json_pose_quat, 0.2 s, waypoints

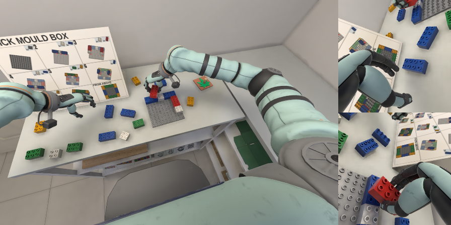R 511 -67 72, 0 0 -100, 37 93 0, 26, tips 12 20 104, 19 58 105, 5 58 105. L 464 221 87, 0 0 -100, -70 71 0, 46, tips 13 -10 104, 20 -69 105, 6 -69 106. Base. Head -15 53. Camera 140 -19 529, 46 -16 -87, -26 -96 4
{"right": {"position": [0.511, -0.067, 0.072], "rotation": [0.001, -0.190, -0.982, -0.001], "gripper": 0.026, "thumb": [0.012, 0.020, 0.104], "index": [0.019, 0.058, 0.105], "middle": [0.005, 0.058, 0.105]}, "left": {"position": [0.464, 0.221, 0.087], "rotation": [0.001, -0.379, 0.925, 0.000], "gripper": 0.046, "thumb": [0.013, -0.010, 0.104], "index": [0.020, -0.069, 0.105], "middle": [0.006, -0.069, 0.106]}, "base": [0.000, 0.000, 0.000], "head": [-0.270, 0.919]}

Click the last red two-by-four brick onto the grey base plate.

{"right": {"position": [0.497, -0.060, 0.072], "rotation": [0.004, -0.152, -0.988, -0.001], "gripper": 0.011, "thumb": [0.016, 0.049, 0.093], "index": [0.018, 0.043, 0.100], "middle": [0.004, 0.045, 0.100]}, "left": {"gripper": 0.047, "thumb": [0.012, -0.009, 0.104], "middle": [0.005, -0.069, 0.105]}}
